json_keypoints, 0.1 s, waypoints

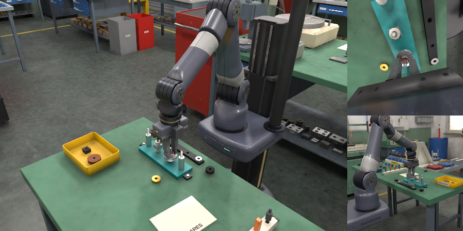R 479 76 877, 0 0 -100, -100 1 0, 20. Base. Camera 999 660 1475, -58 -64 -51, -74 67 1
{"arm": {"points": [478.7, 75.6, 997.0, 498.9, 75.9, 877.0, 458.5, 76.1, 877.0]}, "base": [0.0, 0.0, 0.000]}

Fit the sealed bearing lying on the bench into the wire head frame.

{"arm": {"points": [478.2, 75.8, 996.5, 505.8, 75.5, 876.6, 451.4, 76.1, 876.5]}, "base": [0.1, -0.2, -0.001]}
